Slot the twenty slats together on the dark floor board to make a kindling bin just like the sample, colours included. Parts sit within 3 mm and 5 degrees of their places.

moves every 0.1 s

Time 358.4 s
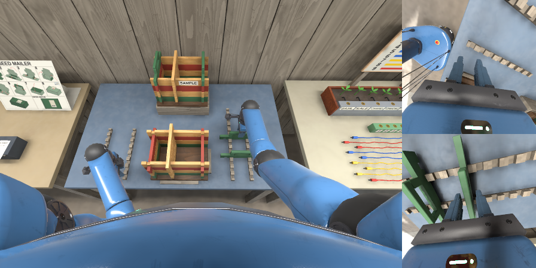C561 R558725370500600500501500600033e557638295 L407716313500600500474500596029e450652245 E500562

hold
R500501500
R500500500500500500467
hold
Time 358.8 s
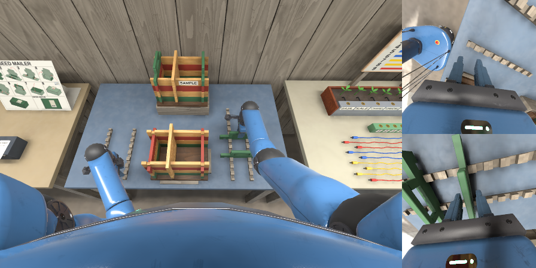C561 R558727370500600500501500600033e557637296 L407716313500600500474500596029e450652245 E500562

hold
hold
hold
hold
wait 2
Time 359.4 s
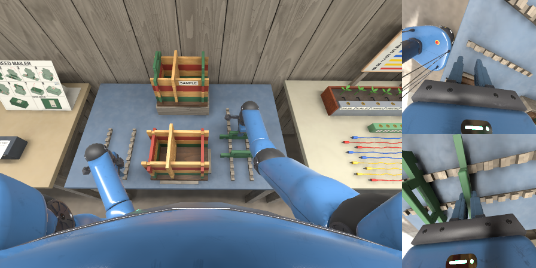C561 R558727370500600500501500600013e557637296 L407716313500600500474500596029e450652245 E500562

R500490500
R498477500500499500500
R493462498500497500500
R487450496500495500500
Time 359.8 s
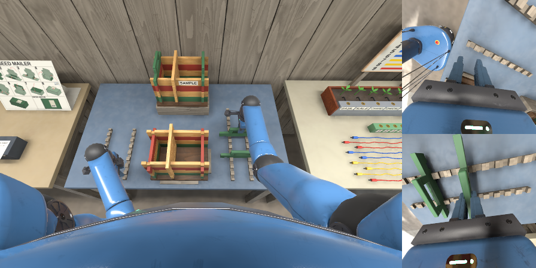C562 R556714369500600500498500600013e557640291 L407716312500600500474500596029e450652245 E500562

R483445494500493500500
R480444493500492500500
R479444493500492500500
R478445494501491500500
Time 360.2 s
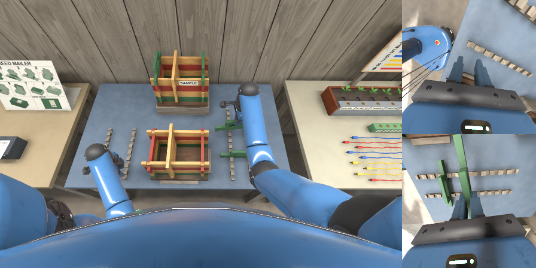C561 R547689367500600502486498599013e554643287 L407716313500600500474500596029e450652245 E500562

R475451494504490500500
R470460493506488501500
R461473489505485501500
R453484486504482500500
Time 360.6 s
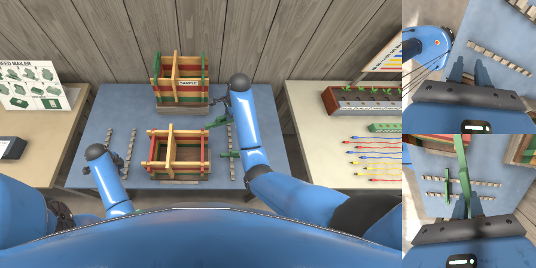C561 R532674363498600510466490594013e549643284 L407716313500600500474500596029e450652245 E500562

R449491485503480500500
R449493486502479501500
R449494486502479500500
R449493485502480500500
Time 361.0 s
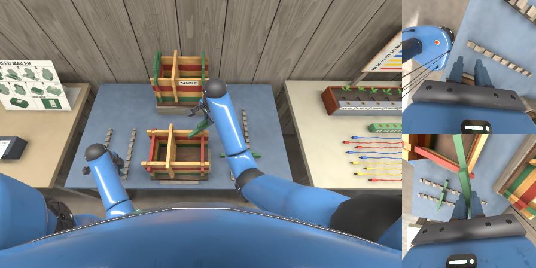C561 R509671356495599512438488578013e542644282 L407716313500600500474500596029e450652245 E500562

R448493484501480500500
R449493484500480500500
R449494485500480499500
R449496485500480499500
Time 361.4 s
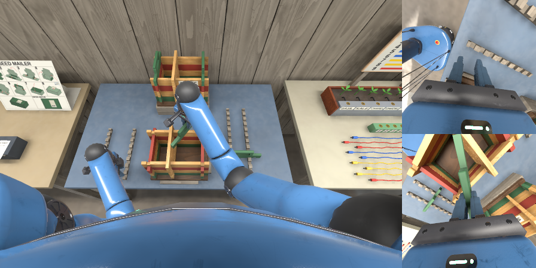C561 R486669349493599511417488555013e533641282 L407716313500600500474500596029e450652245 E500562

R449498484498480498500
R450500483497480497500
R451502483496480496500
R452505483495480495500
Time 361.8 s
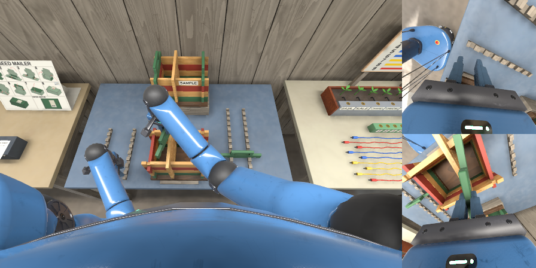C561 R464669342497600504404496527013e521635284 L407716313500600500474500596029e450652245 E500562

R453508484496480496500
R456510486497482498500
R467510489499487499500
R479509493500491500500
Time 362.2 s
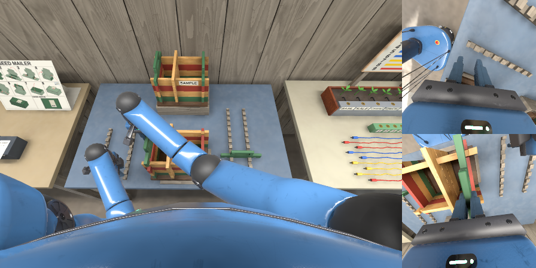C561 R447674336501600500400501503013e509627286 L407716313500600500474500596029e450652245 E500562

R490508497
R498506500
R501505500
R501503500
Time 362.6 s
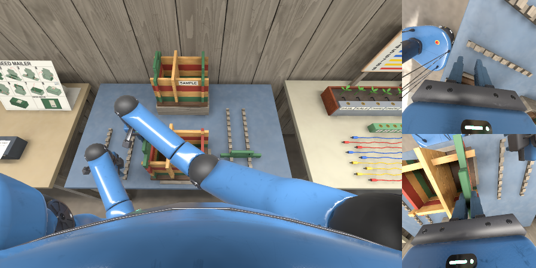C561 R445677336500600500400500501013e507626286 L407716313500600500474500596029e450652245 E500562

R500501500
hold
hold
hold
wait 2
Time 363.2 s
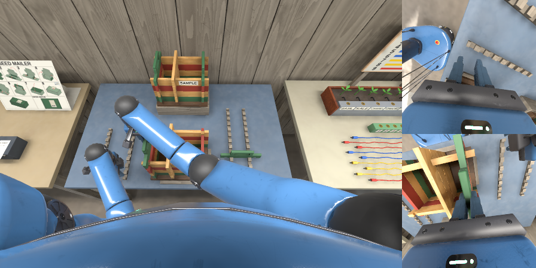C561 R445677336500600500400500501013e507626286 L407716313500600500474500596029e450652245 E500562

hold
R501499500
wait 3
R500503499
R500506499500499501500
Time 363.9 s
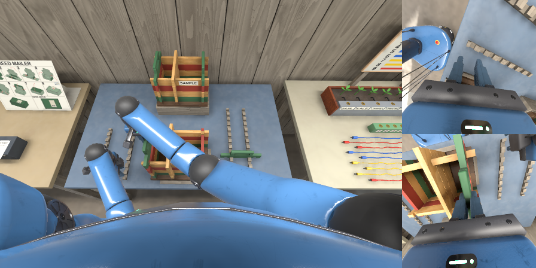C561 R445678336500600500400500501013e507626286 L407716313500600500474500596029e450652245 E500562

R500508499
R500509500
R500510500
R500510500
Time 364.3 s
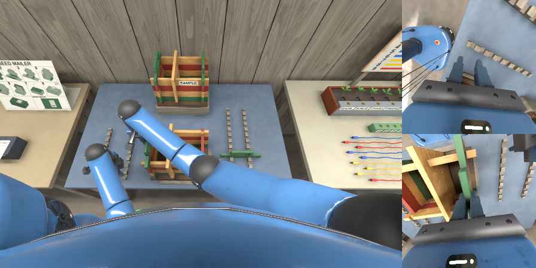C561 R445682336499600500400499500013e508627286 L407716313500600500474500596029e450652245 E500562

R500509500
R501507500
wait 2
R500500499500500500515
hold
